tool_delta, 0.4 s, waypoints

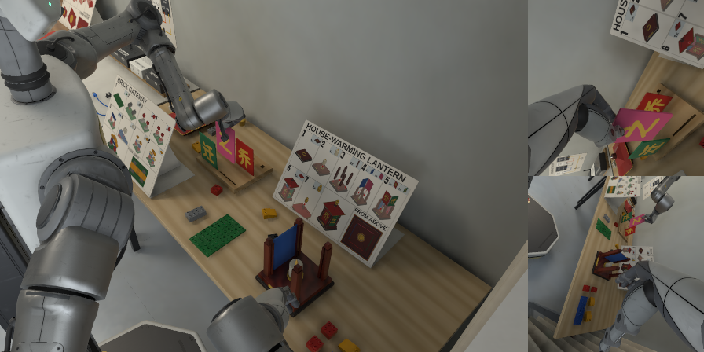R 52 698 347, 52 85 -4, -17 15 97, 104, tips 9 -10 133, 25 112 135, 7 113 135, -11 113 131. L -120 780 1107, -36 82 44, -76 1 -65, 0, tips 17 -44 133, 18 -57 135, 7 -49 68, -11 -47 60. Base. Camera 1031, 1 67 74, 100 -1 0

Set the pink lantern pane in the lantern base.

R500501500500500500500t500500500i500500500 L498485451515500522500t504463480i508536477m500500500r500501500 B500500500
